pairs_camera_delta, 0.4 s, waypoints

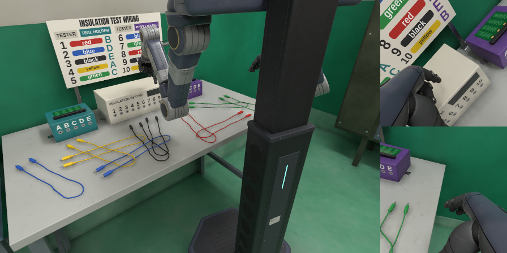R 375 -303 1264, -33 89 30, -46 -43 78, 96, tips 15 -12 123, 21 106 124, 4 106 125, -13 107 122, -28 104 102. L -181 -233 1097, 3 87 50, 38 45 -81, 72, tips 15 12 123, 15 -105 124, 6 -43 74, -10 -40 66, -21 -39 60. Base. Camera 532, -3 -87 -50

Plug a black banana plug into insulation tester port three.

R: position x=+0 y=+0 z=+0 | L: position x=-2 y=+10 z=-2 rotation rx=+0.5 ry=-3.2 rz=-3.0 grip=-6 thumb thumb_x=+0 thumb_y=-6 thumb_z=+1 index index_x=+0 index_y=+10 index_z=+1 middle middle_x=+0 middle_y=+0 middle_z=+0 ring ring_x=-1 ring_y=+0 ring_z=+0 little little_x=+0 little_y=+0 little_z=+0 | base forward=+0 left=+0 turn_left=+0.0
